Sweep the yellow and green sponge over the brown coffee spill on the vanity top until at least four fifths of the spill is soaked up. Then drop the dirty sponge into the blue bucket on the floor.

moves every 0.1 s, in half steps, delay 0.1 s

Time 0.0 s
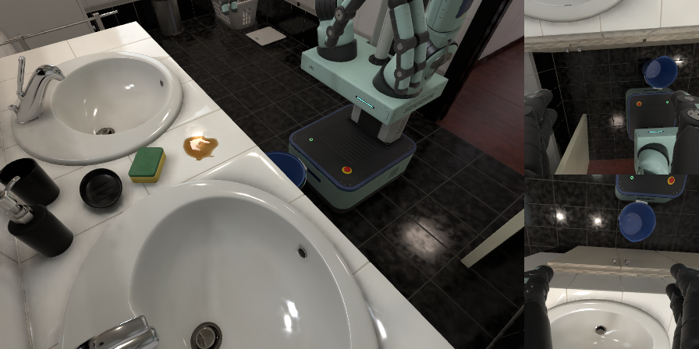C550 R461587505500600500557500418153t500408677i515590678m485590678e523529567 L547569375500600500443500582153t500592677i515409678m485409678e606534432

hold
L489506500499502504500t500496500i500504500m500504500
L470516499496506507500t500493500i500508500m500508500
L448528500492508514500t500490500i500510500m500510500
L425538501491512521500t500490500i500510500m500510500
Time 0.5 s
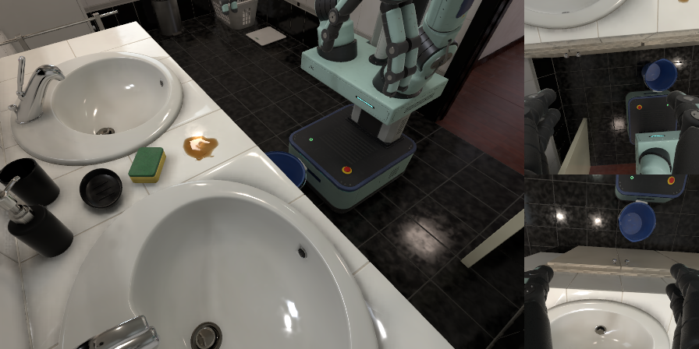C550 R461587505500600500557500418153t500408677i515590678m485590678e523529567 L543572375496600498446500584148t500586677i515416678m485416678e607533432

L414542501489514526500t500491500i500510500m500510500
L409546500487516529500t500493500i500509500m500509500
L408546501487516532500t500494500i500504500m500504500
L408546501488516530500t500500501i500499500m500499500
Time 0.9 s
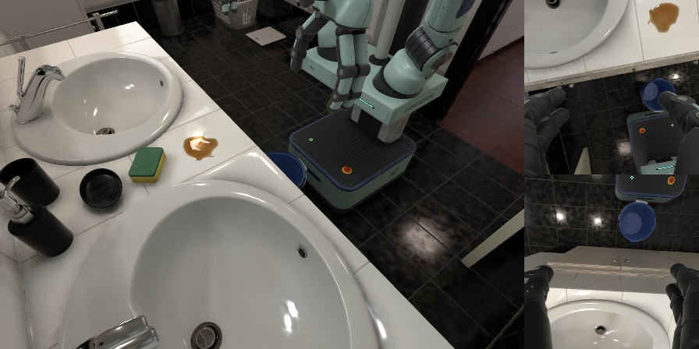C550 R461587505500600500557500418153t500408677i515590678m485590678e523529567 L524581375478597492455498589124t500575677i515428678m485428678e608533433

L407548500488516530500t500498501i500505501m500505501
L405548498488516530500t500502499i500501499m500501499
L407546500487514532500t500498499i500502500m500502500
L408548498485514530500t500496500i500501500m500501500
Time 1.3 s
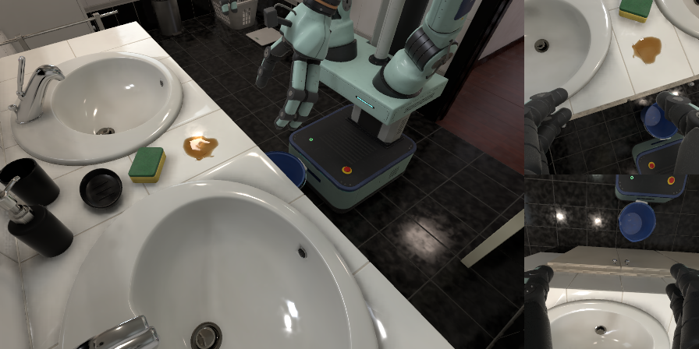C550 R461587505500600500557500418153t500408677i515590678m485590678e523529567 L503591375458590488467497594121t500574677i515431678m485431678e607534431

L408548501487516529500t500487501i500508501m500508501
L407548500488516530500t500500499i500499500m500499500
L408550498487516532500t500503499i500498499m500498499
L408550498487516532500i500496499m500496499
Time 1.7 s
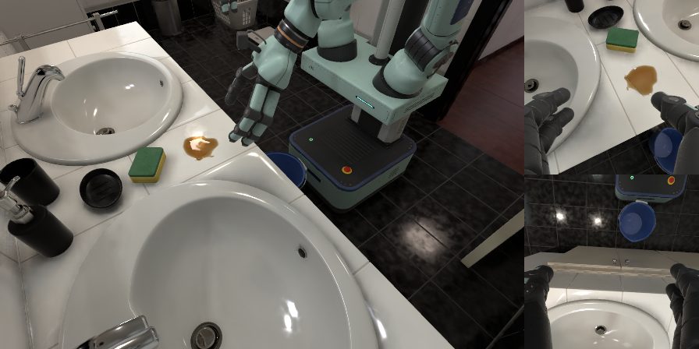C550 R461587505500600500557500418153t500408677i515590678m485590678e523529567 L483602375440579486478500597113t500568677i515433679m485433679e603538427

L407550500487516529500
L407550497487516529500
L409550497488514530500
L414548498490514529500
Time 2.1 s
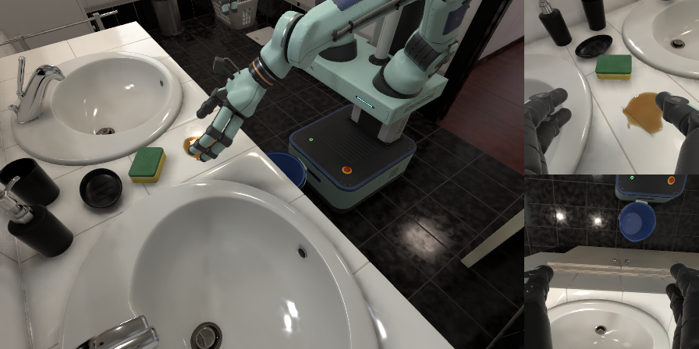C550 R461587505500600500557500418153t500408677i515590678m485590678e523529567 L462612374424564488489506599119t500571677i515431678m485431678e595547419

L426538499491512524500
L446528496491508519500
L469514498495506511500
hold
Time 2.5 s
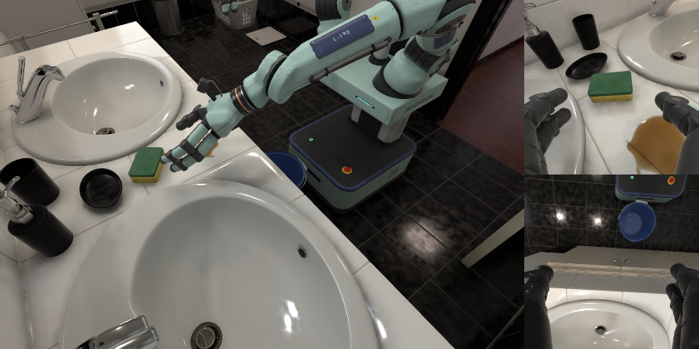C550 R461587505500600500557500418153t500408677i515590678m485590678e523529567 L448619374415552490495511599119t500571677i515431678m485431678e589561410

L499500499500500503500
hold
hold
L487504499
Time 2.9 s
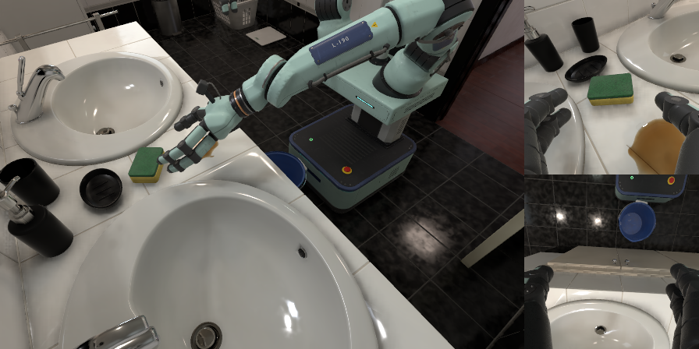C550 R461587505500600500557500418153t500408677i515590678m485590678e523529567 L447620374414550491496511599119t500571677i515431678m485431678e589563408

L466510495
L442518492
L427522487
L433526489499498501500
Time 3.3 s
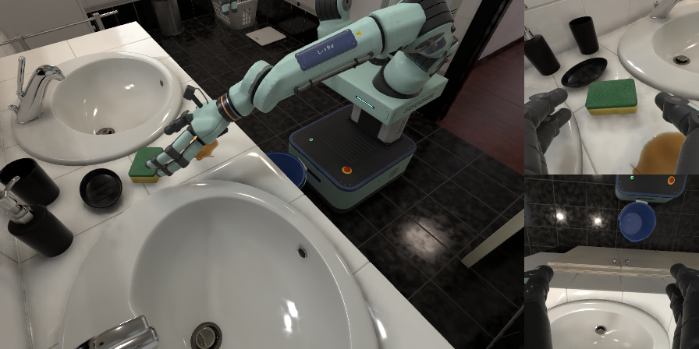C550 R461587505500600500557500418153t500408677i515590678m485590678e523529567 L438622373414551491496511599119t500571677i515431678m485431678e582568409

L447532492
L466536492
L479538496
L490526499
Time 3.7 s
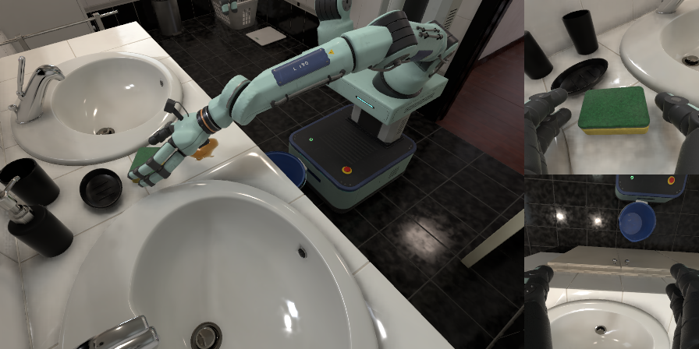C550 R461587505500600500557500418153t500408677i515590678m485590678e523529567 L428630371414550490495511599119t500571677i515431678m485431678e570580412

L497510500
hold
L500500500t500498500i500501500m500501500
Lt500493500i500504500m500504500
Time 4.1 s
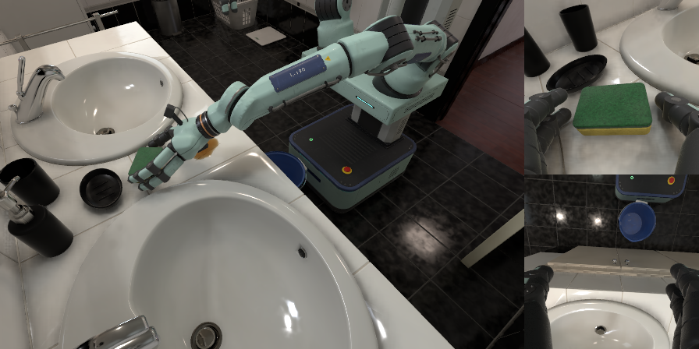C550 R461587505500600500557500418153t500408677i515590678m485590678e523529567 L427632371414550490495511599119t500571677i515431678m485431678e568583411

Lt500490500i500508500m500508500
Lt500489500i500510500m500510500
Li500511500m500511500
Lt500495500i500511500m500511500
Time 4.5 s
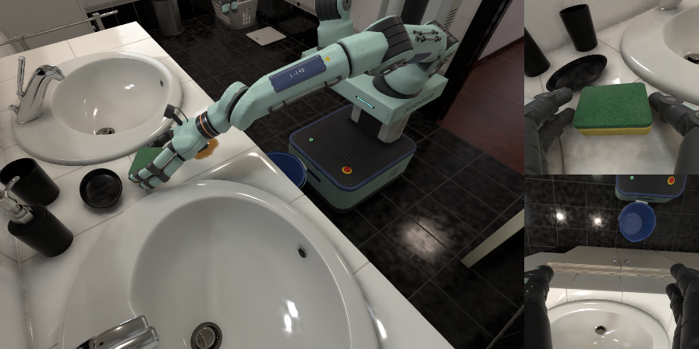C550 R461587505500600500557500418153t500408677i515590678m485590678e523529567 L427632371414550490495511599098t500560677i515440678m485440678e568583411

Lt500496500i500511500m500511500
Lt500494500i500505500m500505500
Lt500492500i500505500m500505500
Lt500491500m500505500
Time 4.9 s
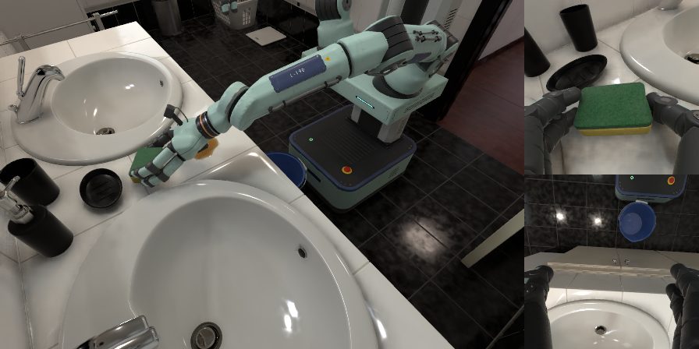C550 R461587505500600500557500418153t500408677i515590678m485590678e523529567 L427632371414550490495511599085t500556677i515450678m485448678e568583411

Lt500496500i500503500
Lt500495500
Lm500505500
Lt500498500i500501500m500502500
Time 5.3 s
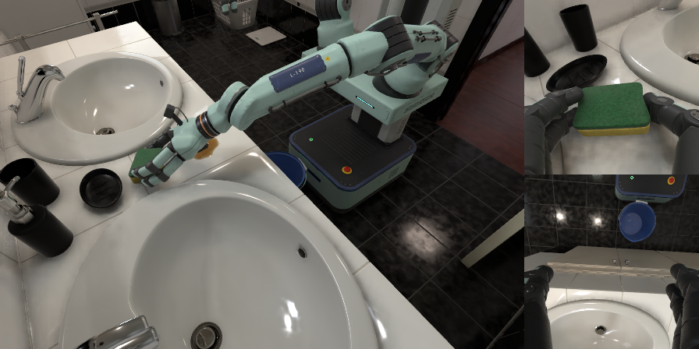C550 R461587505500600500557500418153t500408677i515590678m485590678e523529567 L427632371414550490495511599079t500552677i515453678m485448678e568583412

Lt500495499i500504500m500504500
Lt500492499i500506500m500507500
Lt500491499i500506499
Lt500491499i500505499m500509499
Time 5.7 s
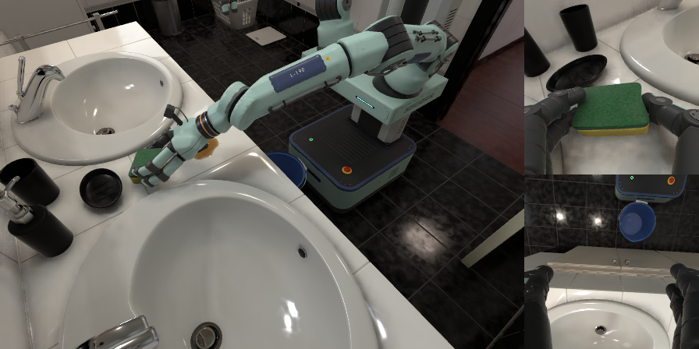C550 R461587505500600500557500418153t500408677i515590678m485590678e523529567 L427632371414550490495511599074t500549676i515457678m485449678e568583412

Li500504500
Lt500495500i500502501m500508500
Lt500497500m500507500
Lt500498500i500499500m500506500
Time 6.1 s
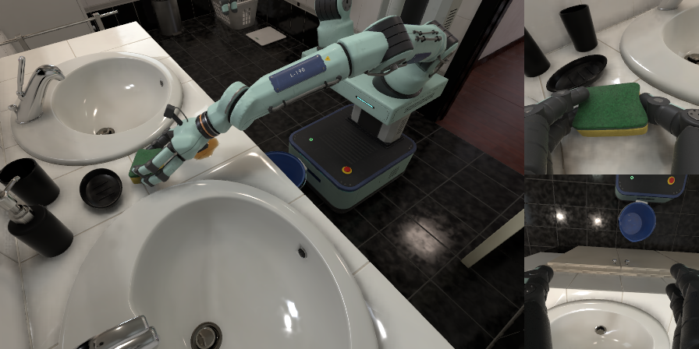C550 R461587505500600500557500418153t500408677i515590678m485590678e523529567 L427632371414550490495511599068t500546676i515461678m485451678e568583412

L509500508t500498500m500505500
L522502521t500498500
L536502531t500498500i500499500m500505500
L545502540t500498500m500505500
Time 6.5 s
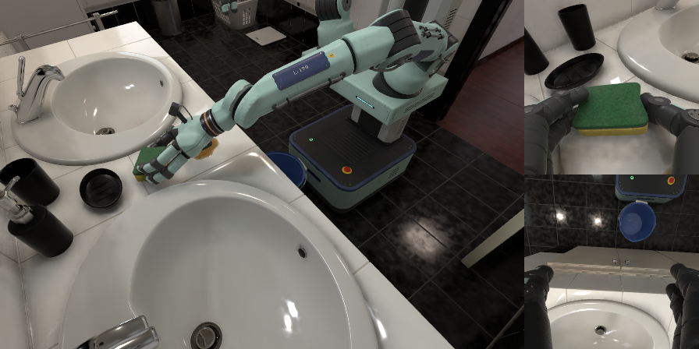C550 R461587505500600500557500418153t500408677i515590678m485590678e523529567 L431632374414550490495511599070t500548677i515460678m485450678e571579411

L549502544
L552502544m500505500
L552500544
L552500547t500498500
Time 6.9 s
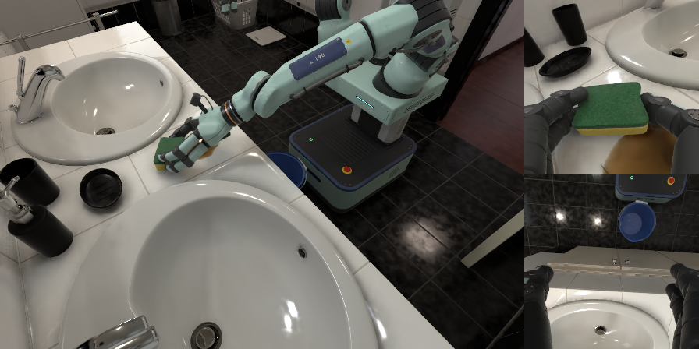C550 R461587505500600500557500418153t500408677i515590678m485590678e523529567 L441632383414549489495512599072t500548677i515459678m485449678e581568410

L551500542
L549500535i500499500
L549502530
L550502525
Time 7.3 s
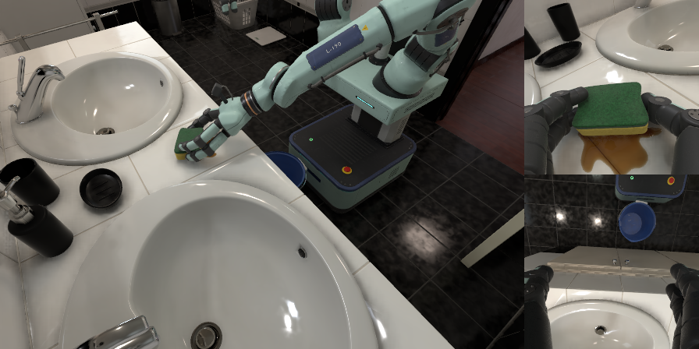C550 R461587505500600500557500418153t500408677i515590678m485590678e523529567 L452632391414549490495512599072t500549677i515459678m485449678e589558412

L549500516
L545500499
L532500481
L516502466
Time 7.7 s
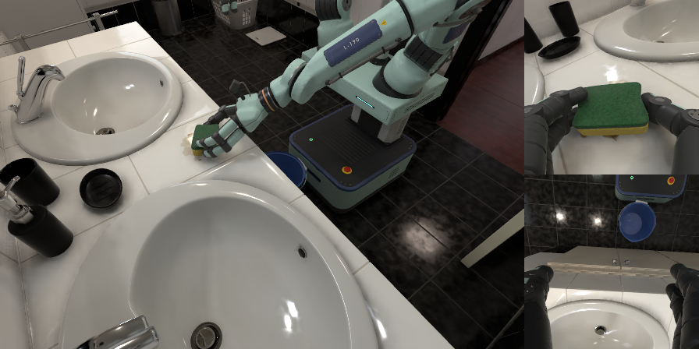C550 R461587505500600500557500418153t500408677i515590678m485590678e523529567 L463632393414550490495512599073t500549677i515459678m485449679e598554411

L492500462t500496499
L469500466i500501500
L454500473
L453500477
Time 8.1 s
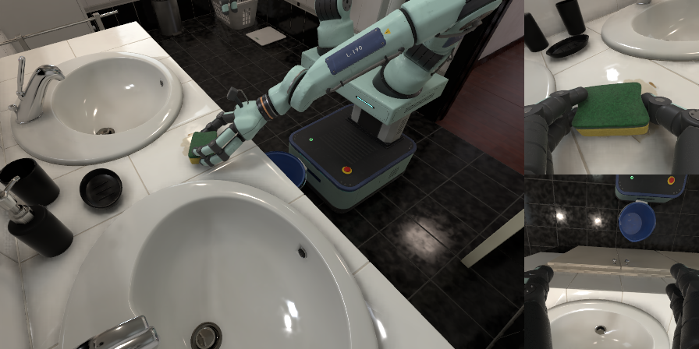C550 R461587505500600500557500418153t500408677i515590678m485590678e523529567 L459632386414550490495511599072t500549677i515459678m485450679e598558407

L467490485t500497500
L487474499
L508458521501498499500i500499500
L525452543500498497500
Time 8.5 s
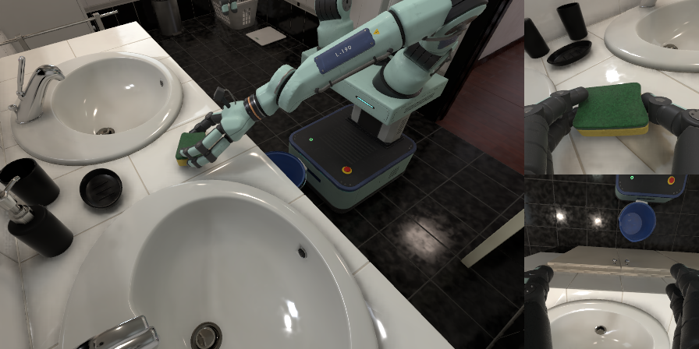C550 R461587505500600500557500418153t500408677i515590678m485590678e523529567 L454629384414550490495511599072t500549677i515459678m485450679e593560408

L537462565498500493500t500497500
L546478579501500490500
L549490588501500487500
L549494585501500487500i500501500
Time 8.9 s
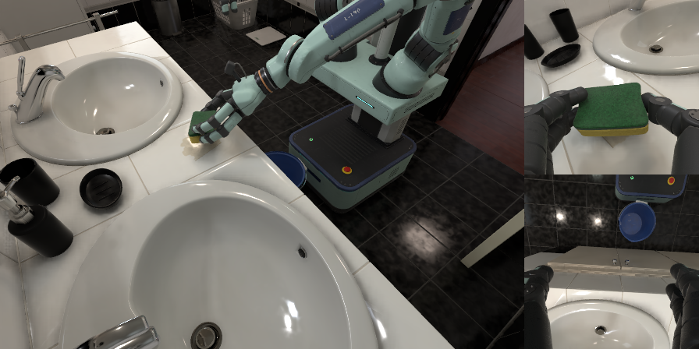C550 R461587505500600500557500418153t500408677i515590678m485590678e523529567 L463622399417554490495511599073t500549677i515459678m485450679e598546419

L540494571503500489500t500496499
L530496550503500491500m500506499
L516498529t500496500
L507500513
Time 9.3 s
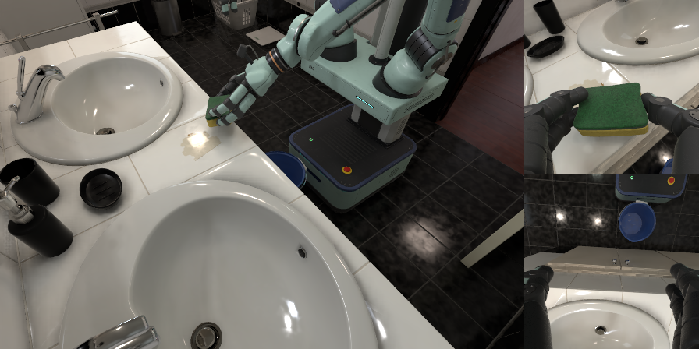C550 R461587505500600500557500418153t500408677i515590678m485590678e523529567 L470621412420560491496510599072t500549676i515459678m485450678e601536432

L501500501500500497500
Lt500497500m500504500
hold
Li500499500
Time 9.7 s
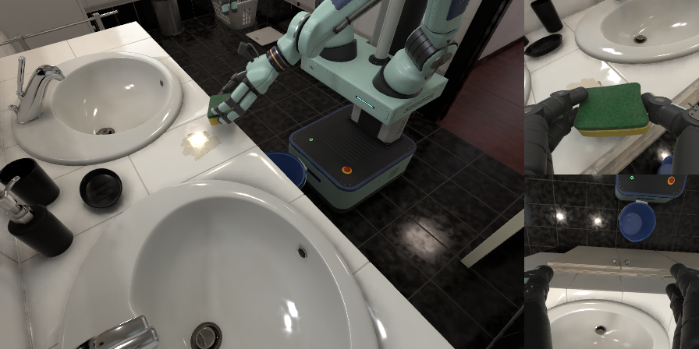C550 R461587505500600500557500418153t500408677i515590678m485590678e523529567 L471621413421561491496510599072t500549677i515459678m485450678e601535434

L507500513500500497500
L518498531
L527496550501500493500
L534498560501500490500
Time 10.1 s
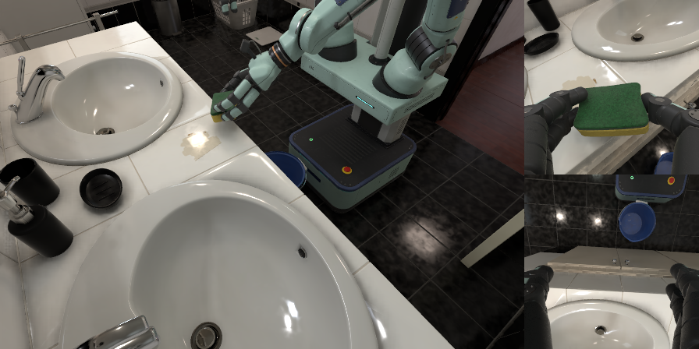C550 R461587505500600500557500418153t500408677i515590678m485590678e523529567 L473621417422562491496510599072t500549677i515459678m485450678e602533436

L537496568500500489500e519470556
L540498568500500489500e521472556
L546498576501500487500
L546496579501500487500
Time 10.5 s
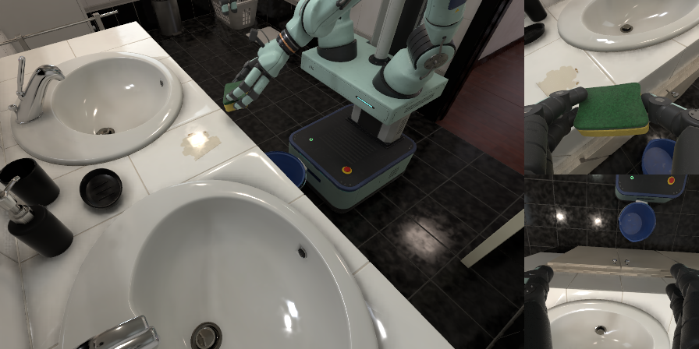C550 R461587504500600500557500418153t500408677i515590678m485590678e523529567 L481621431427567492497510600072t500549677i515459678m485450678e605527447

L540500571501500490500e523480549
L539506567501500490500e520484543
L539514570501500490500e516486548
L539526572501500487500e509490552
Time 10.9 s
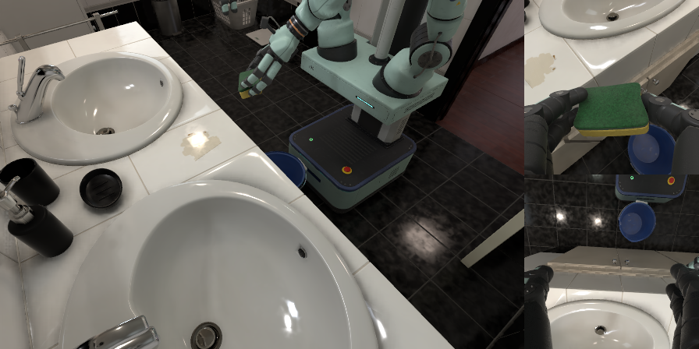C550 R461587505500600500557500418153t500408677i515590678m485590678e523529567 L490622446431572492498509600072t500549677i515459678m485450678e611522458

L539544570501500487500e496494554
L537560565501500487500e482496554
L533576556501500484500e463504545
L524588545502500477500
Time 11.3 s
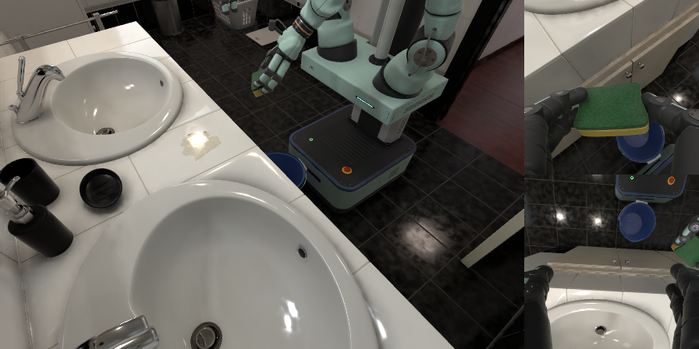C550 R461587505500600500557500418153t500408677i515590678m485590678e523529567 L499633461438578493499508600072t500549677i515459678m485450678e610521470

L518596533504500476500
L513600524504500479500
L510602518504500482500
L509602517502500483500
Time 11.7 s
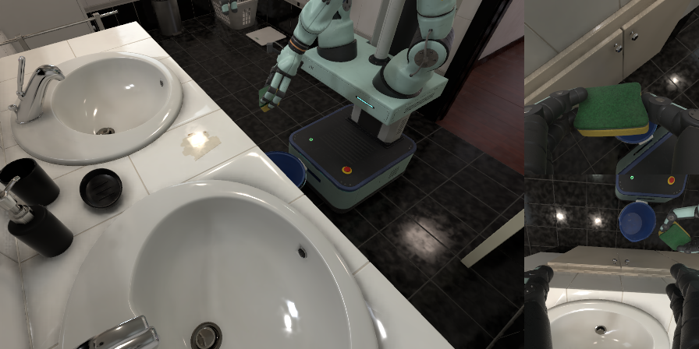C550 R461587505500600500557500418153t500408677i515590678m485590678e523529567 L503654467452587494499507600072t500549677i515459678m485450678e596525475

L509602517502500486500
L509602517502500486500
L508602515502500486500
L509602517502502486500
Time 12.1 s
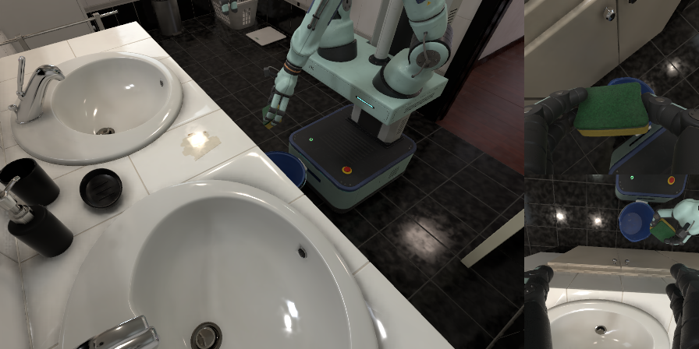C550 R461587505500600500557500418153t500408677i515590678m485590678e523529567 L505676471462592495500505600072t500549677i515459678m485450678e578534478

L509602517503502489500
L508602515503500489500
L509602517502500486500
L508600515502500486500
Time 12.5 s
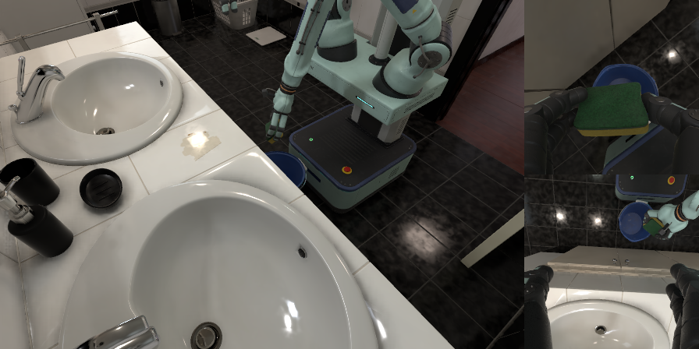C550 R461587505500600500557500418153t500408677i515590678m485590678e523529567 L507699475472596496501504600072t500549677i515459678m485450678e561548480

L510602515501500487500
L510602515501500487500
L509602517502500486500
L508602515504500487500
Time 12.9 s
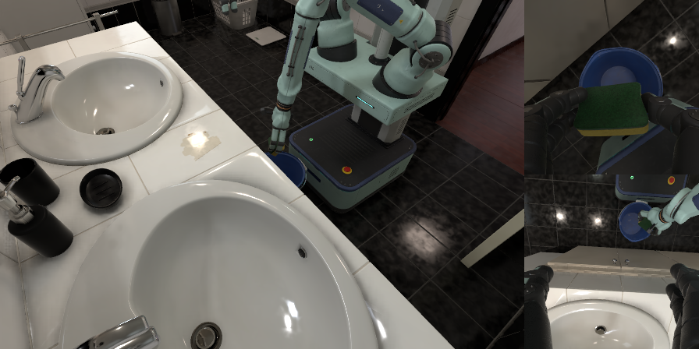C550 R461587505500600500557500418153t500408677i515590678m485590678e523529567 L509721478482598497501503600072t500549677i515459678m485450678e548565482

L509602517503500489500
L508602515501500487500
L508600515501500487500
L509596514503500489500e474594489
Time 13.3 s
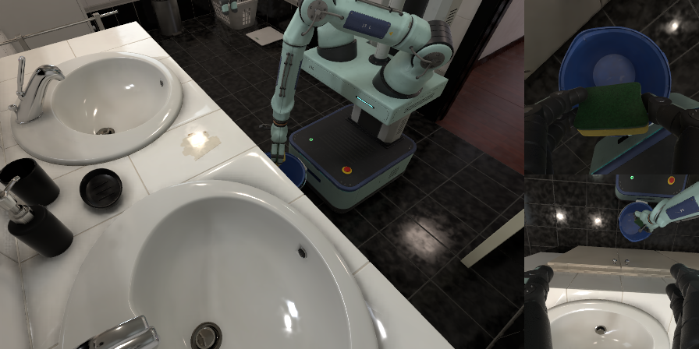C550 R461587505500600500557500418153t500408677i515590678m485590678e523529567 L511744482493600499501501600072t500549677i515459678m485450678e538586482

L507582513501500490500e481582488
L505562510501500493500e488562492
L503538506501500496500e494536497
L502516504
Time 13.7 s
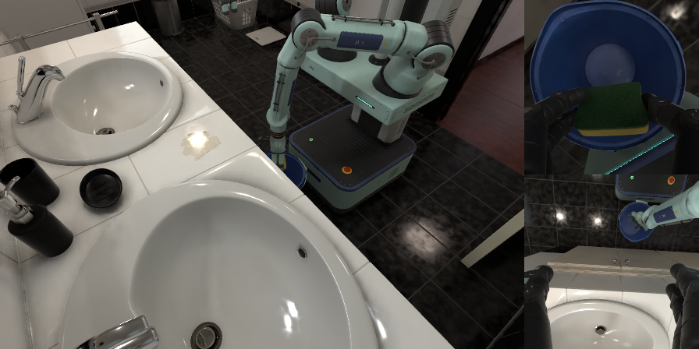C550 R461587505500600500557500418153t500408677i515590678m485590678e523529567 L512760484500600500501500600072t500549677i515459678m485450678e534603481

hold
hold
hold
Lt500499500i500498501m500502500
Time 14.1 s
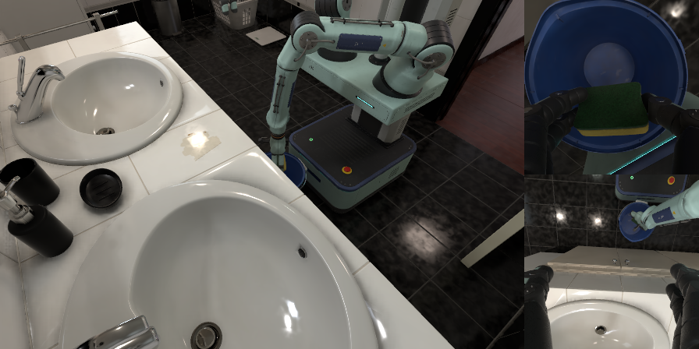C550 R461587505500600500557500418153t500408677i515590678m485590678e523529567 L512761484500600500501500600072t500549677i515459678m485450678e534606481

Lt500510501i500485502m500492501
Lt500520501i500473501m500479501
Lt500523499i500470499m500476499
Lt500519498i500478498
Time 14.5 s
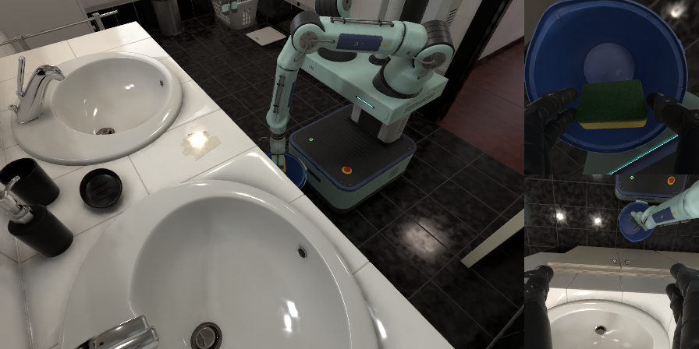C550 R461587505500600500557500418153t500408677i515590678m485590678e523529567 L512761484500600500501500600104t500564678i515439680m485435680e534605481

Lt500512499
hold
Lt500502500i500499500m500499500
hold
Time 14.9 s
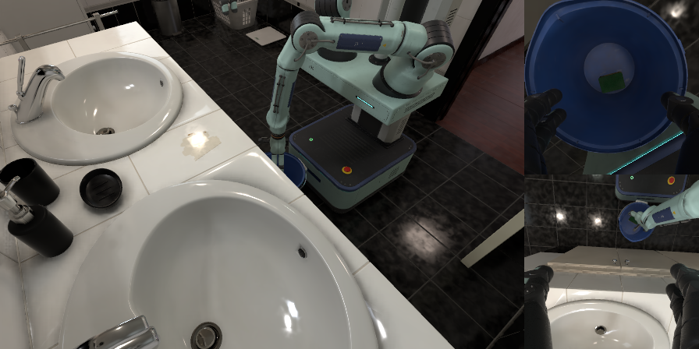C550 R461587505500600500557500418153t500408677i515590678m485590678e523529567 L512761484500600500501500600134t500579677i515423678m485423678e534605481

hold
L500490500t500501500i500498500m500498500
L500468500t500505500i500495500m500495500
L500442500t500507500i500492500m500492500
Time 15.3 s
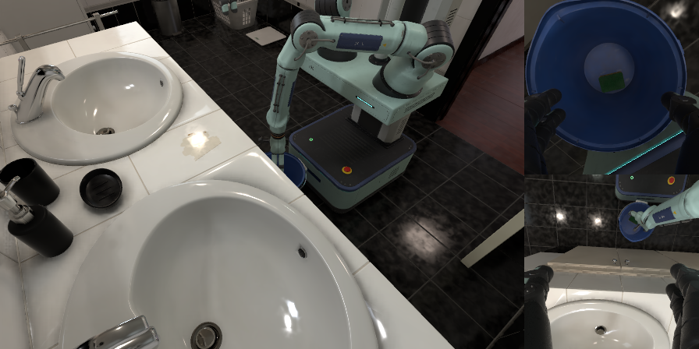C550 R461587505500600500557500418153t500408677i515590678m485590678e523529567 L512759484500600500501500600136t500580677i515421678m485422678e534605481

L500418500t500507501i500491500m500490500
L500402500t500507501i500492500
L500398500t500506500m500496500
L500412500
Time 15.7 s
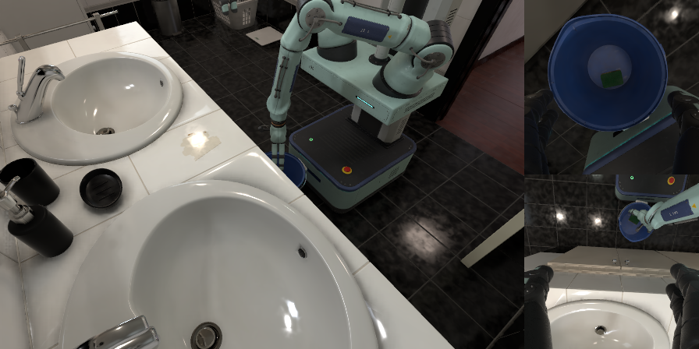C550 R461587505500600500557500418153t500408677i515590678m485590678e523529567 L512741484499600500501500600153t500590677i515410678m485410678e537589480

L500434500
L500460500
L500482500
hold
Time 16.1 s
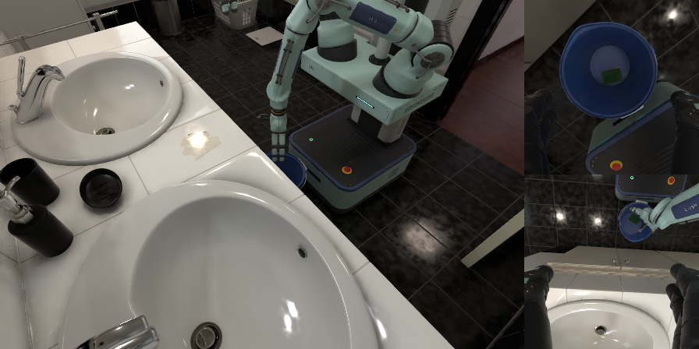C550 R461587505500600500557500418153t500408677i515590678m485590678e523529567 L512729484500600500501500600153t500592677i515409678m485410678e542576479

hold
hold
hold
hold
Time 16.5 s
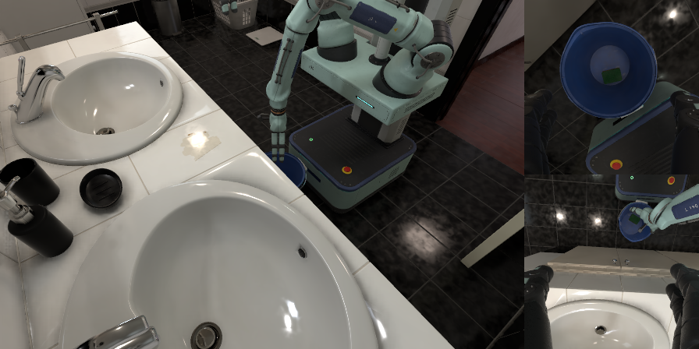C550 R461587505500600500557500418153t500408677i515590678m485590678e523529567 L512729484500600500501500600153t500592677i515409678m485410678e542576479

hold
hold
hold
hold
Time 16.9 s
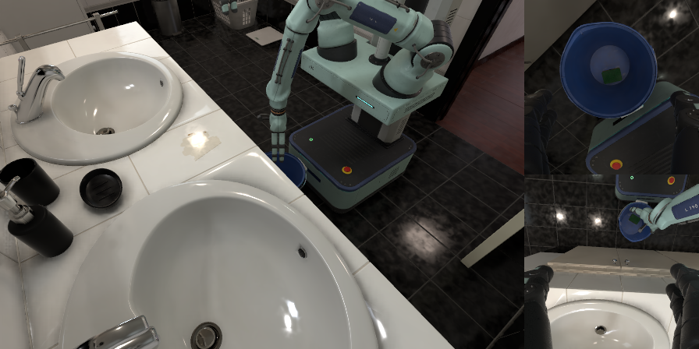C550 R461587505500600500557500418153t500408677i515590678m485590678e523529567 L512729484500600500501500600153t500592677i515409678m485410678e542576479

hold
hold
hold
hold
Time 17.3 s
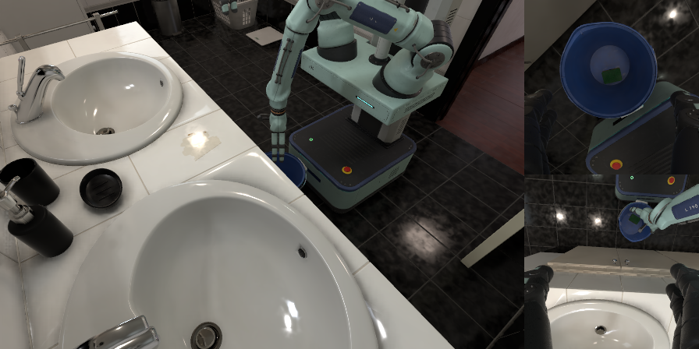C550 R461587505500600500557500418153t500408677i515590678m485590678e523529567 L512729484500600500501500600153t500592677i515409678m485410678e542576479

hold
hold
